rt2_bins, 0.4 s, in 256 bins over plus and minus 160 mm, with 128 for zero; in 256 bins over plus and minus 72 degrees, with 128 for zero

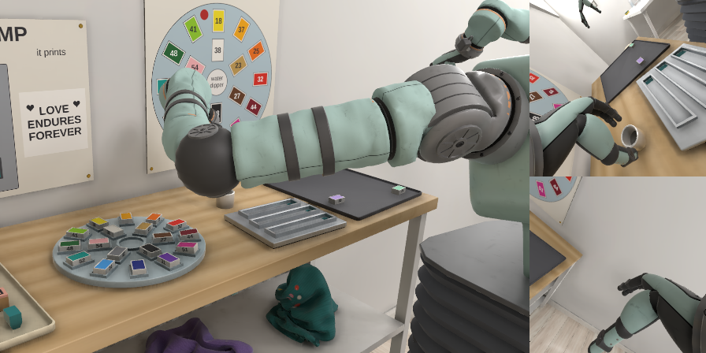R 506 -269 1009, 0 0 -100, 100 0 0, 81, tips 13 -10 103, 18 89 104, 3 90 105. L 530 308 861, 0 0 -100, -33 94 0, 48, tips 12 -9 104, 17 -69 105, 3 -70 105. Base. Camera -345 806 1199, 79 -53 -31, -55 -84 5

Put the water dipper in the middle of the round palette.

0 128 128 128 128 128 128 0 128 128 128 128 128 128 128 128 128 131 124 121 128 128 128 104 128 128 128 128 128 128 128 128 128 128 128 128
